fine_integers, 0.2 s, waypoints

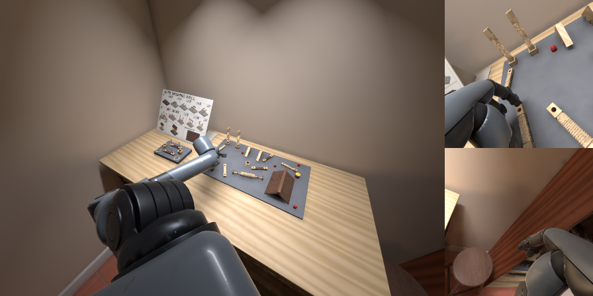R 540 -275 1140, 0 0 -100, 100 0 0, 96, tips 17 -13 122, 29 106 123, 6 107 125, -18 107 121. L 346 598 824, 0 0 -100, -64 -77 0, 53, tips 15 0 124, 28 -94 125, 6 -44 69, -13 -40 61. Base. Head 60 39. Camera 93 74 1400, 39 67 -63, 87 -50 0
54022,-27519,113957,-22215,-22211,5,9600,1684,-1262,12196,2906,10595,12350,560,10687,12460,-1797,10678,12108,34619,59827,82440,29477,-10743,5,5254,1537,25,12369,2786,-9377,12509,560,-4381,6945,-1321,-4003,6108,0,0,0,10456,6823

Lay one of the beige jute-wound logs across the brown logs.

54021,-27527,113938,-22211,-22212,9,9600,1683,-1259,12197,2905,10594,12350,560,10686,12460,-1797,10676,12109,34629,59863,82482,29477,-10743,5,3840,1789,-1726,12466,2686,-7677,12594,560,-4381,6740,-1318,-4003,5903,-7,1,5,10450,6823
